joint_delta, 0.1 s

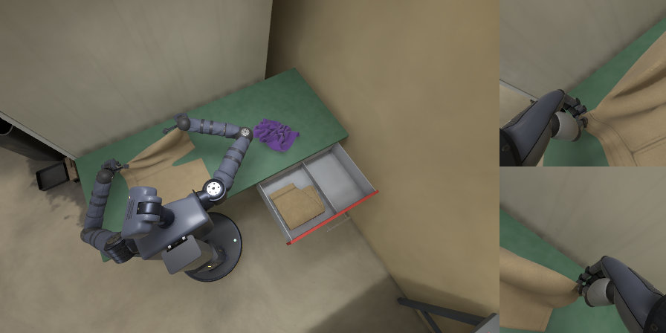R joints 88 59 -80 113 -124 75 -120, 577 -258 1010, 9 0 -100, 99 -7 9, 0, tips 16 49 121, 22 59 127, 2 53 124, -13 49 122, -28 51 110. L joints 44 36 -38 116 30 -92 42, 559 173 933, 9 0 -100, -99 6 -9, 0, tips 17 -50 119, 23 -63 127, 4 -58 125, -12 -52 122, -28 -53 109. Torso joints 654. Base. Camera -258 -191 2183, 32 -21 -92, -54 -84 1

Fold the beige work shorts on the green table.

R505502503506507508500500t506531480i497473487m502490495r500500500l500500500 L500501501506502494502500t504473483i496529487m501512494r500500500l500500500 B500500500
